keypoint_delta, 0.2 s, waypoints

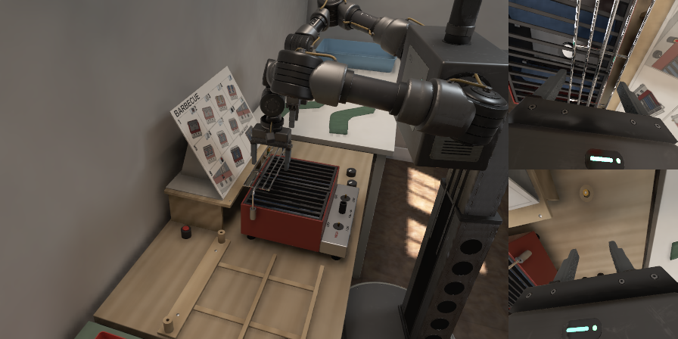R 162 674 1418, 0 100 0, 29 0 96, 56. L 62 662 1086, 0 100 0, -95 0 32, 94. Base. Camera 859, 1 53 85, 100 -2 0

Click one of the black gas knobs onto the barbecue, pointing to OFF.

R525522468508500498493500502 L500476495499500500499500499 B500500500
